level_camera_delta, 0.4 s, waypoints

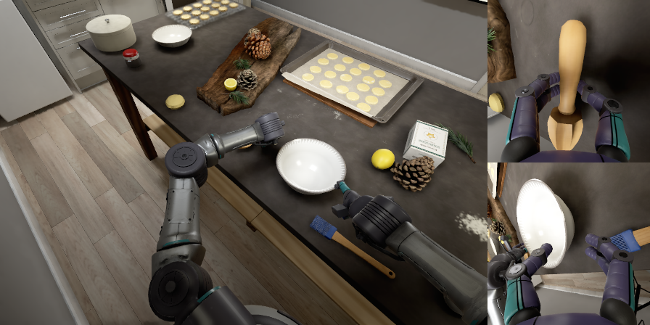R 216 483 278, 3 74 67, 28 64 -71, 34, tips 0 -23 96, 8 22 97, -8 22 97. L 45 567 544, -12 80 59, 37 59 -72, 13, tips 0 12 96, 8 -12 97, -8 -11 97. Camera 598, 0 79 61, 100 0 0

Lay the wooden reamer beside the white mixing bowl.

R501500500500500500499t500500500i500500500m500500500 L502510498500500500488t500483491i500515494m500513494
